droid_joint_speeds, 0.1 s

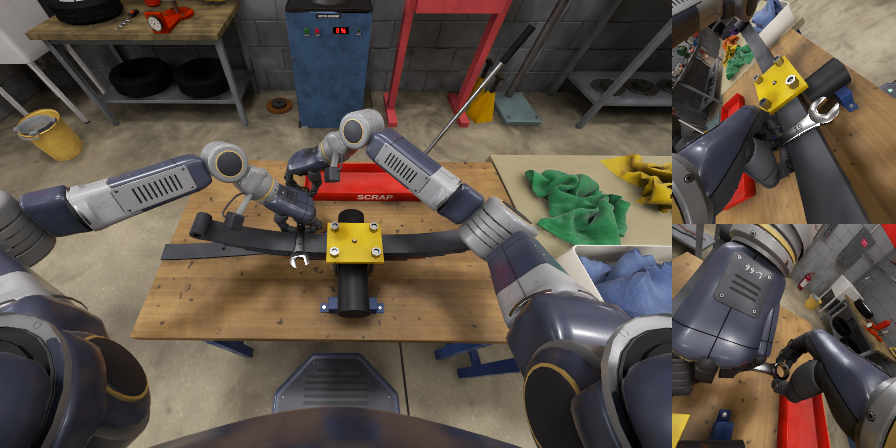R joints 11 64 -64 69 76 -65 -29, 537 84 152, 0 10 -100, 26 96 9, 21, tips 15 28 125, 24 64 125, 6 63 125, -10 43 56, -22 41 51. L joints 47 81 -98 97 106 -57 -48, 425 87 129, 0 2 -100, 0 100 2, 3, tips 17 -35 106, 18 -62 108, 6 -43 73, -10 -40 65, -21 -39 59. Torso joints 595. Base. Head 0 56. Camera 105 1 644, 56 0 -83, 0 -100 0

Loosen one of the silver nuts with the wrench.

[0.01, 0.00, 0.00, 0.01, 0.00, 0.00, 0.00, 0.94, 0.000, 0.000, 0.000, 0.000, 0.000, 0.000, 0.000, 0.000, 0.000, 0.000, 0.000, 0.000, 0.000, 0.000, 0.000, 0.01, 0.00, 0.01, 0.00, 0.00, -0.01, -0.01, 1.00, 0.000, 0.000, 0.000, 0.000, 0.000, 0.000, 0.000, 0.000, 0.000, 0.000, 0.000, -0.010, 0.000, 0.000, 0.000, 0.000, 0.000, 0.000, 0.00, 0.00, 0.00]
